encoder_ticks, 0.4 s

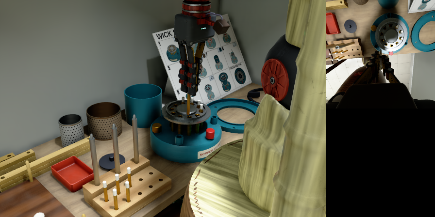R joints 32 -4 28 120 3 35 -26, 367 -203 222, 2 2 -100, -15 -99 -2, 7. Torso joints 270. Camera -80 435 564, 57 -68 -46, -77 -64 -1
2416,2001,2370,3413,2078,2452,1755,7,270

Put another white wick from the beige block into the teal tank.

2471,2043,2368,3365,2064,2452,1721,0,270
